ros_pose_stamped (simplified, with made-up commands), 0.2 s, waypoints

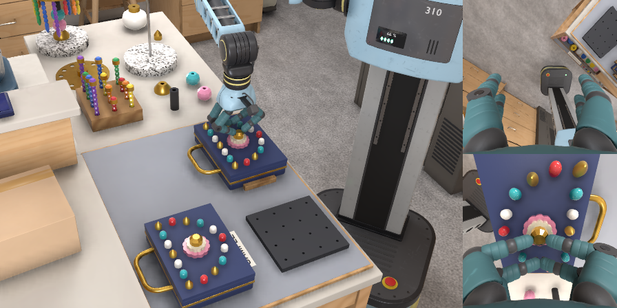R 395 -308 74, 0 0 -100, 79 -62 0, 14, tips 19 -16 108, 19 15 108, -19 6 108, -19 -6 108. L 473 233 343, 0 0 -100, 0 -100 0, 112, tips 19 66 131, 19 -66 131, -19 -66 131, -19 66 131. Base. Camera 1408 129 920, -71 -31 -64, -42 90 3
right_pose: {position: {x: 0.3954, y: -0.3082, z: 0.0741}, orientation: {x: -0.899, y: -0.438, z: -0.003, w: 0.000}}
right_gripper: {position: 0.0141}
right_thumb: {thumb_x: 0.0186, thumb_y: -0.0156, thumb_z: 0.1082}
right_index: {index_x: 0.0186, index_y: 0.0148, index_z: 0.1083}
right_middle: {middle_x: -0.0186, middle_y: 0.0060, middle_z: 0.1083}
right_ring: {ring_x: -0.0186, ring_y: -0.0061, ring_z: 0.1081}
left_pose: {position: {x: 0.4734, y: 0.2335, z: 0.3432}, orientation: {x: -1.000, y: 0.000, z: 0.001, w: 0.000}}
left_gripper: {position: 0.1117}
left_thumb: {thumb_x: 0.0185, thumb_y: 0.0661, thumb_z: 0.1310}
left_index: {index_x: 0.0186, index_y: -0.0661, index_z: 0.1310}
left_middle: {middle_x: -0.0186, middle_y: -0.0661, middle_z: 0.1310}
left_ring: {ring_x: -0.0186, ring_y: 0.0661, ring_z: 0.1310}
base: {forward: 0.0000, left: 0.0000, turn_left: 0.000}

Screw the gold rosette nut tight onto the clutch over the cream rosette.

right_pose: {position: {x: 0.3892, y: -0.2983, z: 0.0735}, orientation: {x: -0.992, y: -0.125, z: -0.002, w: 0.000}}
right_gripper: {position: 0.0000}
right_thumb: {thumb_x: 0.0186, thumb_y: -0.0135, thumb_z: 0.1071}
right_index: {index_x: 0.0186, index_y: 0.0098, index_z: 0.1053}
right_middle: {middle_x: -0.0186, middle_y: 0.0010, middle_z: 0.1053}
right_ring: {ring_x: -0.0186, ring_y: -0.0021, ring_z: 0.1051}
left_pose: {position: {x: 0.4738, y: 0.2337, z: 0.3430}, orientation: {x: -1.000, y: 0.000, z: 0.001, w: -0.001}}
base: {forward: 0.0001, left: -0.0001, turn_left: 0.000}
